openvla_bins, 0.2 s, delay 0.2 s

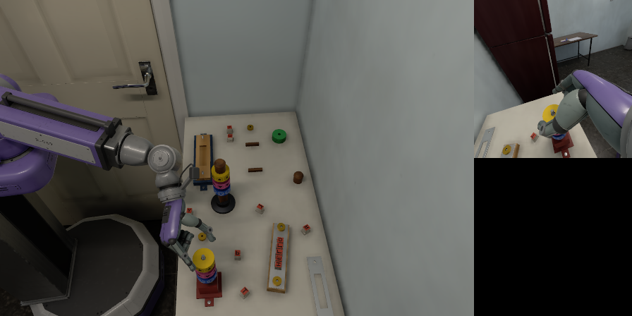R -84 217 816, 65 70 28, -49 68 -55, 40, tips 15 5 122, 15 86 123, 7 33 76, -8 30 70, -18 31 63. Base. Camera 982, -2 -64 -77

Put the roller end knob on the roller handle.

128 128 128 128 128 128 107 128 130 128 128 128 128 128 128 129 128 128 129 128 129 130 128 128 128
